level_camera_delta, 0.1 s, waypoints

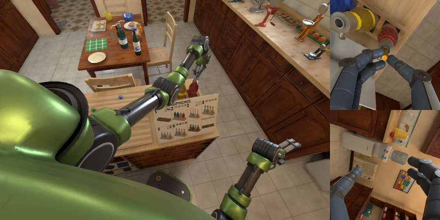R 605 636 162, 94 24 25, 12 -91 41, 80, tips 0 -49 145, 12 47 146, -12 48 146. L 229 610 673, -4 100 -7, 81 8 58, 2, tips 0 11 146, 12 -11 147, -12 -5 146. Base. Camera 885, 0 85 53, 100 0 0

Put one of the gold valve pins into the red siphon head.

R499500500499499499501t500499500i500500500m500501500 L500512499500500500498t500496499i500506498m500500500 B500500500
